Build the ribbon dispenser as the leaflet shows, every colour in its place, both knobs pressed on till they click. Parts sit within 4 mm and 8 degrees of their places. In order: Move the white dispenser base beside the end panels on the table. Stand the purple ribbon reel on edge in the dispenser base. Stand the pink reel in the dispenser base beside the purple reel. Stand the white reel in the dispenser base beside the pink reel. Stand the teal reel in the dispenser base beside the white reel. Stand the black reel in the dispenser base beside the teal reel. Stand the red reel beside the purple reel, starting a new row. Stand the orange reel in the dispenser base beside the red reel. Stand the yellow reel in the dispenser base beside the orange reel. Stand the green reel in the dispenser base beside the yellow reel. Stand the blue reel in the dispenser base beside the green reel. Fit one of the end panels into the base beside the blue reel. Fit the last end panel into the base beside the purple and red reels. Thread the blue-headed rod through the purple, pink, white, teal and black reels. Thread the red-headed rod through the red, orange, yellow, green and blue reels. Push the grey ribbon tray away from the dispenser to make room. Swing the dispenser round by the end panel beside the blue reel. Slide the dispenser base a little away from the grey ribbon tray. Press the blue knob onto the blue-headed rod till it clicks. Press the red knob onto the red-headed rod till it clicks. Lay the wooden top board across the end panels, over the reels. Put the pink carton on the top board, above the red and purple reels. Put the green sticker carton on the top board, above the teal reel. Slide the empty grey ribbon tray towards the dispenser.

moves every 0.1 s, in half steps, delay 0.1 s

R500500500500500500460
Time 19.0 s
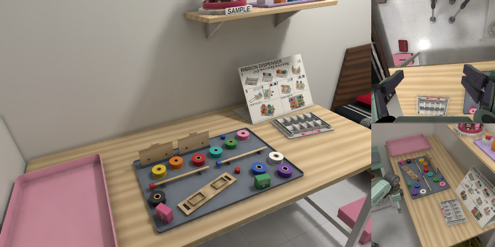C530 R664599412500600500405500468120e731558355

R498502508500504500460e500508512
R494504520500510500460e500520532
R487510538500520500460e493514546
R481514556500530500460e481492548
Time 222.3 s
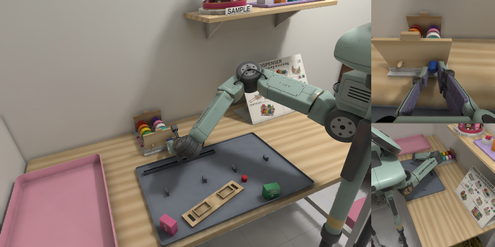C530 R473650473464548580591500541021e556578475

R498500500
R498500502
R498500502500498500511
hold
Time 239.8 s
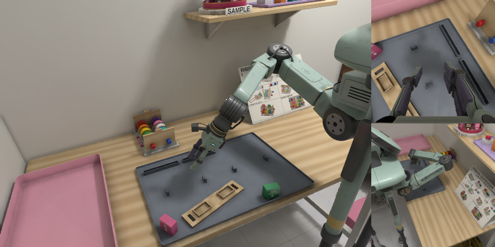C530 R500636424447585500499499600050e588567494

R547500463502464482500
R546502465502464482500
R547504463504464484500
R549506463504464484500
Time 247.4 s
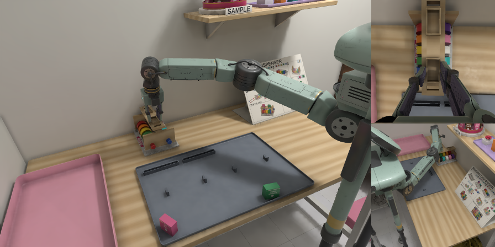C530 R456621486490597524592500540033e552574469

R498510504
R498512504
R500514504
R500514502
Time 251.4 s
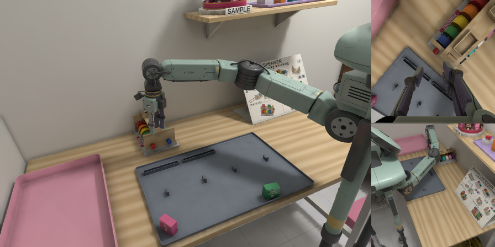C530 R461621462493600503539500592045e554574471

R511502454498462490500
R509504454498460490500
R509504456498460490500
R509504456500460490500
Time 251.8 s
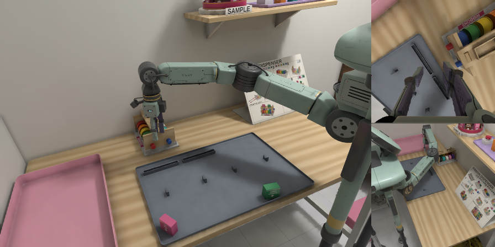C530 R463622452499600500511500599045e552575468

R511502456500462490500
R509502456500462490500
R509504456502462490500
R509506458502462492500
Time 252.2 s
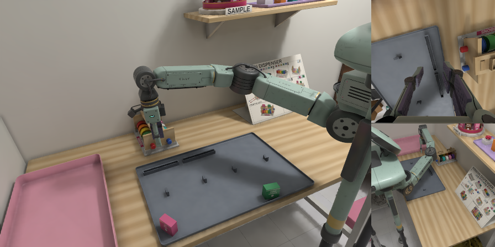C530 R465622443506600501482500598045e548575464

R511504456502460492500
R511504456504462492500
R509504456504462492500
R509506456504462490500
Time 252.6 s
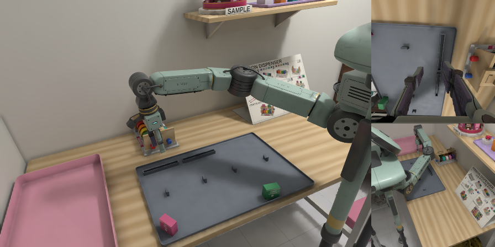C530 R467623434511599506455500590045e545575459

R509506456506462492500
R509506456506462492500e490484470
R509506458506460492500e490482470
R509506458506462494500
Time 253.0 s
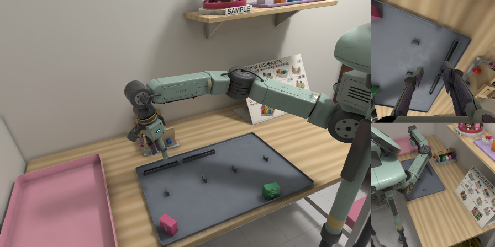C530 R469625424514598514432500573045e543574453

R509508456506462494500
R509506456508462494500
R509506458508462496500
R507508458508460496500
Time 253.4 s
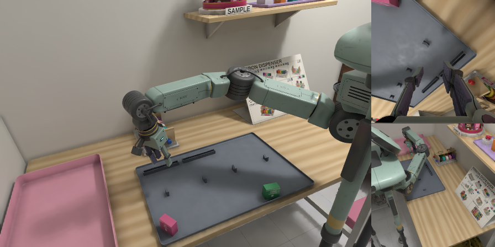C530 R471626416514596523414500552045e541573447

R507508458508460496500
R509508456508462496500
R509508456508462498500
R507510458510462498500
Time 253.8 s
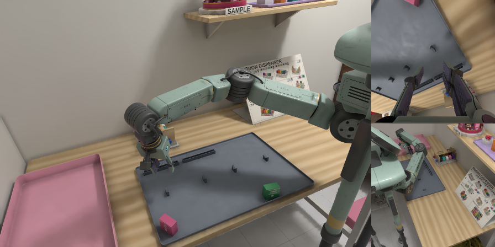C530 R473627406508594532403500525045e539572443

R507510456510460498500
R509510456508462500500
R509508456508462502500
R507508456510462502500
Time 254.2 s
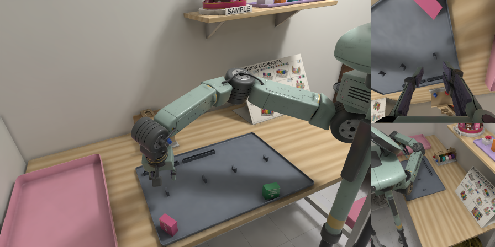C530 R474630397499592539400500497045e538571438

R507510456510462500500
R507512454508460502500
R507510458508462502500
R507510458508462504500
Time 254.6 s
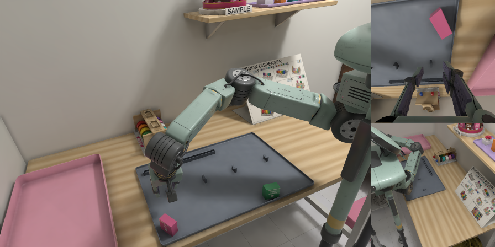C530 R476632388486589543405500468045e537570435

R507512454508460504500
R507512456508462504500
R507512456508462504500e496508492
R507512456506462506500e496512498
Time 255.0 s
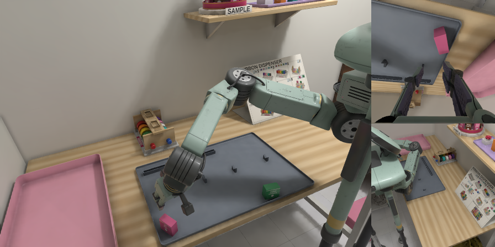C530 R478634379471586543418500443045e537569432

R507518460504464506500
R504520468504472504500
R504520478502482502500
R502516488502490502500
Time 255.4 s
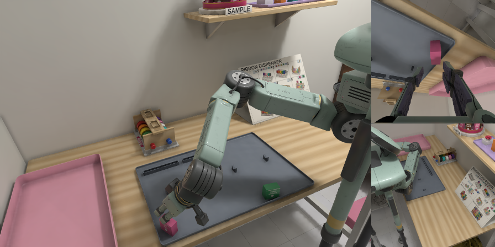C530 R479637371458583537434500425045e536571431

R500510498
hold
hold
hold
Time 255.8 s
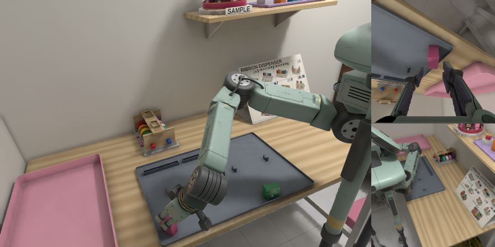C530 R479640369455582536438500422045e536572431

R500506500
R498514500
R498526500498502500500
R498532500
R500534500
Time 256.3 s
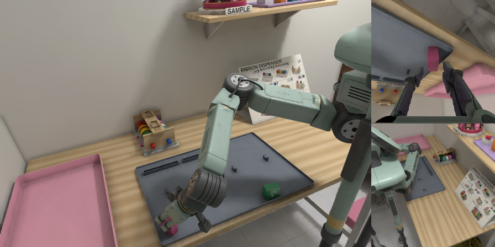C530 R479643369455582536437500422045e536573430

R500532500
R500522500
R500514500
hold
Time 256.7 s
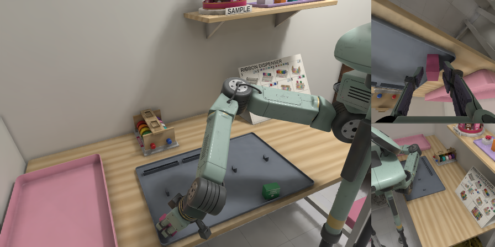C530 R479649369456582536437500422045e535577430

hold
R500500500500500500470
hold
hold
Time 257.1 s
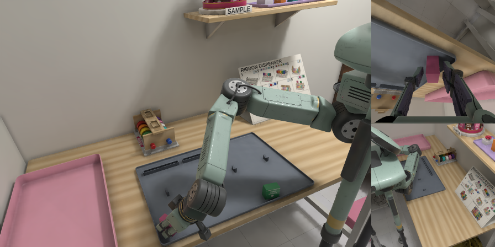C530 R479650369456582536437500422044e535577430

hold
hold
hold
hold
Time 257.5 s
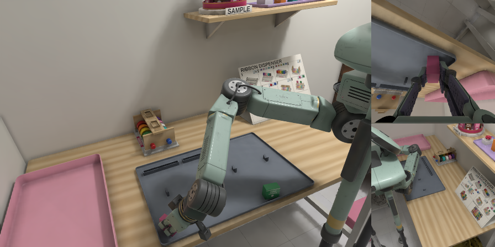C530 R479650369456582536437500422026e535577430

hold
hold
hold
R500488500
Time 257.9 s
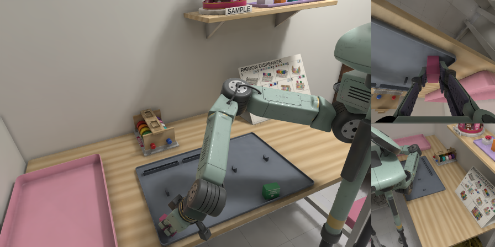C530 R479650369456582536437500422025e535577430

R500476502
R498458510
R496448524500502500500
R489446550500506500500
